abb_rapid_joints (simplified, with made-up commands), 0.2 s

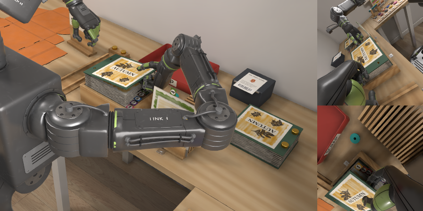R joints 89 51 -83 101 114 -72 135, 466 -89 930, -5 94 -32, 1 -32 -95, 24, tips 15 27 124, 24 67 125, 7 66 126, -10 40 66, -21 39 60. L joints 103 50 -94 94 127 -70 -51, 464 161 942, 1 0 -100, 1 100 0, 18, tips 17 -24 106, 17 -69 107, 6 -44 75, -10 -40 66, -21 -39 60. Torso joints 301. Base. Camera -381 -715 1632, 66 43 -62, 59 -80 7
T_ROB_R: MoveAbsJ [89.3,50.6,-82.6,101.1,114.3,-71.7,135.4], v10, fine, tool0;
T_ROB_R: g_MoveTo 24.1;
T_ROB_R: Set_thumb [15.2,27.4,124.3];
T_ROB_R: Set_index [23.6,66.6,125.4];
T_ROB_R: Set_middle [6.9,66.5,125.6];
T_ROB_R: Set_ring [-9.5,39.9,66.2];
T_ROB_R: Set_little [-21.2,39.1,59.6];
T_ROB_L: MoveAbsJ [103.4,50.4,-94.4,93.6,126.8,-70.3,-51.2], v10, fine, tool0;
T_ROB_L: g_MoveTo 17.9;
T_ROB_L: Set_thumb [16.7,-23.7,106.0];
T_ROB_L: Set_index [17.1,-69.5,107.3];
T_ROB_L: Set_middle [6.1,-43.7,74.5];
T_ROB_L: Set_ring [-9.8,-40.2,66.2];
T_ROB_L: Set_little [-21.2,-39.2,59.7];
Set_torso [300.8];
Set_base [0.0,0.0,0.0];

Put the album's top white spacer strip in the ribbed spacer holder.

T_ROB_R: MoveAbsJ [90.3,49.3,-83.0,101.9,113.1,-71.7,138.4], v50, fine, tool0;
T_ROB_R: g_MoveTo 23.7;
T_ROB_R: Set_thumb [15.1,27.1,124.0];
T_ROB_R: Set_index [23.8,66.0,125.4];
T_ROB_R: Set_middle [5.9,66.5,125.6];
T_ROB_R: Set_ring [-9.5,39.8,66.1];
T_ROB_R: Set_little [-21.0,39.1,59.7];
T_ROB_L: g_MoveTo 18.1;
T_ROB_L: Set_thumb [16.8,-24.0,106.1];
T_ROB_L: Set_index [17.0,-70.1,107.4];
T_ROB_L: Set_middle [6.1,-43.8,74.7];
T_ROB_L: Set_ring [-9.8,-40.2,66.5];
T_ROB_L: Set_little [-21.3,-38.5,59.2];
Set_base [0.1,0.0,0.0];
